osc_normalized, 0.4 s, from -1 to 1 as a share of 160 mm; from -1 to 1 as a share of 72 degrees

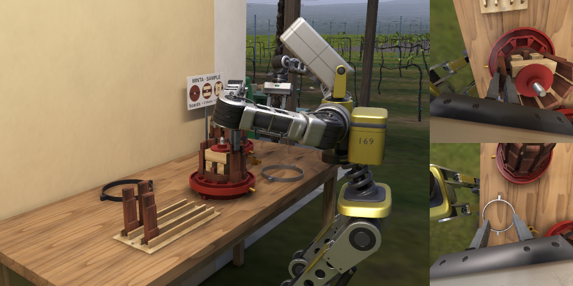R 300 -195 272, 1 32 -95, 100 0 1, 48. L 376 94 194, 0 0 -100, 84 -55 0, 11. Base. Camera -100 1476 598, 36 -90 -26, -93 -37 -1

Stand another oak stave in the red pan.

[0.000, 0.000, 0.000, 0.000, 0.000, 0.000, 0.12, 0.005, -0.008, -0.096, 0.000, 0.000, 0.000, 1.00, 0.000, 0.000, 0.000]
